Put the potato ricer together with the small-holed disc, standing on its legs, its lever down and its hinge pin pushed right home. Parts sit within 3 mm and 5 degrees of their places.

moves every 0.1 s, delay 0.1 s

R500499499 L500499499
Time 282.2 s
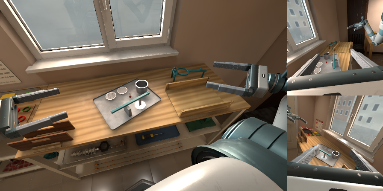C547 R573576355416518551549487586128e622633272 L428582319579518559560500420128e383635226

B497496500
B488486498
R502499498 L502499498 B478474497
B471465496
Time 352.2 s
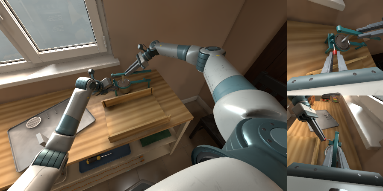C547 R470629420425564484478500598017e574567366 L452642398528571564585450518016e415623276

R500523499 L500499499501500500500
R500514499
hold
hold
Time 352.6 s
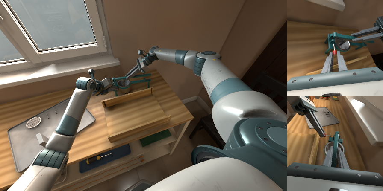C547 R470636420425564483478500598017e573572365 L452642398528571565585450518016e415623276

hold
R500500498
R500503498
R500506498
R500507498
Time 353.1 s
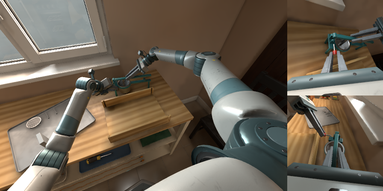C547 R470637420425564484478500598017e572573366 L452642398528571565585450518016e415623276

R500511498500501499500
R500514498
R499511498
L499498499
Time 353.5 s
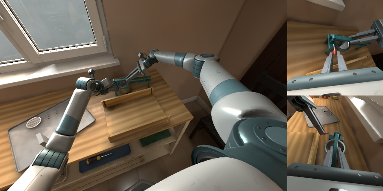C547 R470641420425564484479500598017e571575365 L452642398528571565585450518016e415623276

hold
hold
hold
R499499498500500500522
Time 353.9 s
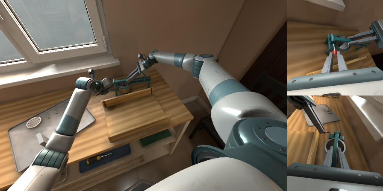C547 R470642420425565484479500598017e571575365 L452642398528571565585450518016e415623276

hold
hold
hold
R500497498
R503488499e499494502
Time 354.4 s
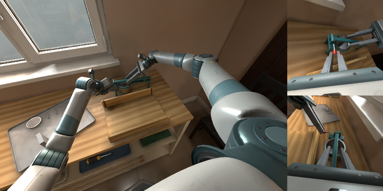C547 R470642420425565484479500598039e571575365 L452642398528571565585450518016e415623276

R507477500e504488502
R512463501e510480502 L498498502e505497505
R515452501e513477502 L497498505
R515446501e514472501 L497498507
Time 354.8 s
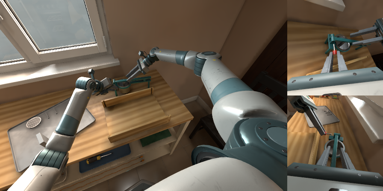C547 R472636420425565484479500598039e574571365 L452642398528571565585450518016e415623276

R514445501 L497499507
R511449501 L498499507
R509455500 L497499506
R506465499 L498498506500500500500
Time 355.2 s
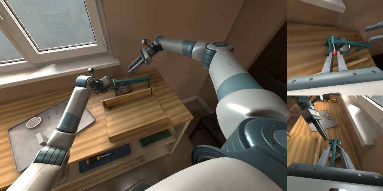C547 R477619421425565484479500598039e580562365 L451642401528571565585450518016e416622278

R505474499 L498498506
R503484499 L498499508
L498499509
L497499510
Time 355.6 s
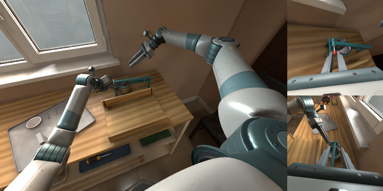C547 R479609422425565484479500598039e582557365 L450642404528571565585450518016e417620280

L498499509
L498499508
L498499506
hold
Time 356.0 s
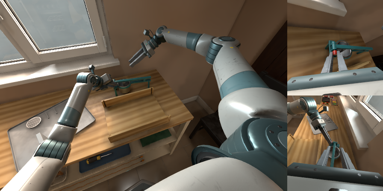C547 R479608422425565484479500598039e582557365 L449642408528571565585450518016e418617283

hold
hold
L500499499500500500514
hold
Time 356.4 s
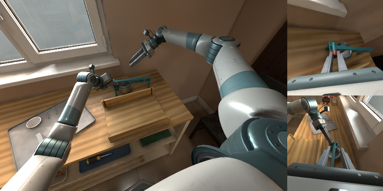C547 R479608422425565484479500598039e582557365 L449642409528571565585450518016e418616283

hold
hold
L499497497
L498493489
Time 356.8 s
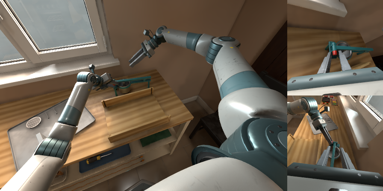C547 R479608422425565484479500598039e582557365 L449642409528571564585450518030e418616283

L497488480
L496480471
L495471467500500500529
L492458468
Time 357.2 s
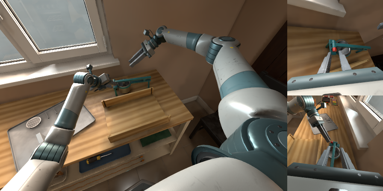C547 R479608422425565484479500598039e582557365 L448638402528571565585450518031e415619280

L491449471
L490447474
L491451477e487486505
L493461481
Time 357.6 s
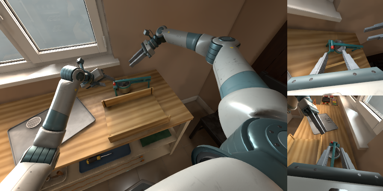C547 R479608422425565484479500598039e582557365 L445622393527571565585451518059e408618278

L495471486
L497482492
hold
hold
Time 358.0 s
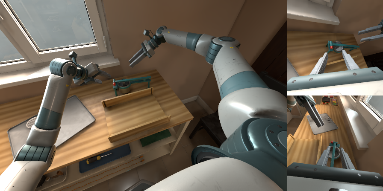C547 R479608422425565484479500598039e582557365 L444613389527571565585451518059e405615279

hold
hold
hold
hold
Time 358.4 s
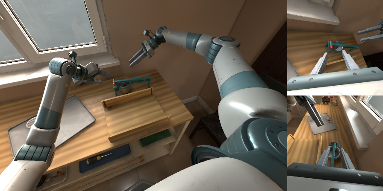C547 R479608422425565484479500598039e582557365 L443613389528571564585450518059e405614279

hold
hold
hold
hold
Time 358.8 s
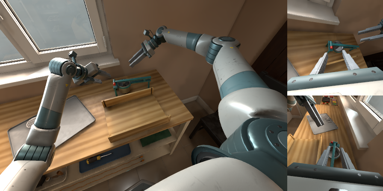C547 R479608422425565484479500598039e582557365 L444613389528571564585450518059e405614279

done
